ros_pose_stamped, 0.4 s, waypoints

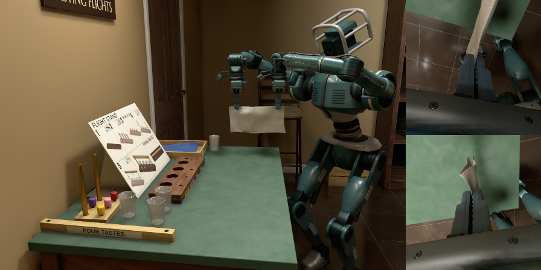R 552 -177 229, -1 1 -100, -68 -74 0, 2. L 420 -47 229, -1 0 -100, -68 -74 1, 2. Base. Camera 1564 994 488, -56 -79 -25, -82 58 -3
right_pose: {position: {x: 0.5517, y: -0.1766, z: 0.2290}, orientation: {x: -0.931, y: 0.364, z: 0.005, w: 0.001}}
right_gripper: {position: 0.0019}
left_pose: {position: {x: 0.4199, y: -0.0472, z: 0.2294}, orientation: {x: 0.932, y: -0.362, z: -0.004, w: 0.003}}
left_gripper: {position: 0.0019}
base: {forward: 0.0000, left: 0.0000, turn_left: 0.000}

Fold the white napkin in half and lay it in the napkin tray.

right_pose: {position: {x: 0.5517, y: -0.1769, z: 0.2289}, orientation: {x: -0.932, y: 0.363, z: 0.005, w: 0.001}}
right_gripper: {position: 0.0008}
left_pose: {position: {x: 0.4202, y: -0.0475, z: 0.2295}, orientation: {x: 0.932, y: -0.362, z: -0.004, w: 0.003}}
left_gripper: {position: 0.0005}
base: {forward: -0.0033, left: -0.0622, turn_left: 0.017}
